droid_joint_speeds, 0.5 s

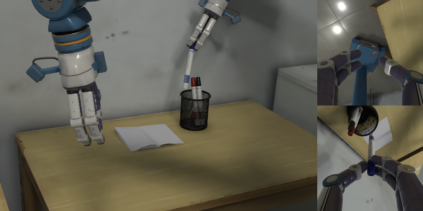R joints 129 40 58 9 -59 -145, 661 -465 993, 35 39 -85, -34 90 27, 5, tips 0 -12 146, 12 9 146, -12 11 147. L joints 123 -1 55 8 -76 107, 647 184 989, -17 -12 -98, 32 -95 6, 30, tips 0 24 145, 12 -23 146, -12 -23 146. Torso joints 711. Camera 299 863 1330, 31 -88 -36, -94 -34 4

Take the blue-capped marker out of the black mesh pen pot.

[0.33, -0.19, 0.70, 0.06, 0.33, 0.56, 1.00, 0.000, 0.004, -0.001, 0.000, -0.002, 0.000, 0.000, 0.000, 0.000, -0.23, -0.01, -0.21, 0.32, -0.21, 0.53, 0.76, 0.000, 0.000, 0.000, 0.000, 0.000, 0.000, 0.000, 0.000, 0.000, 0.000]
